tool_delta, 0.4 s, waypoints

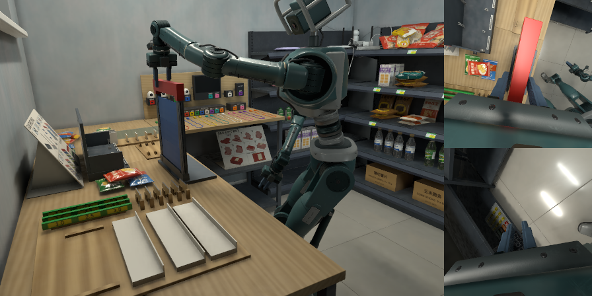R 200 717 1635, -47 84 27, 86 50 -5, 17. L -244 108 1306, -9 98 20, 90 -1 44, 39. Base. Camera 1274, -1 28 96, 100 4 0

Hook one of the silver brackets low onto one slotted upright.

R500500500 L502500491500500500508 B500500500
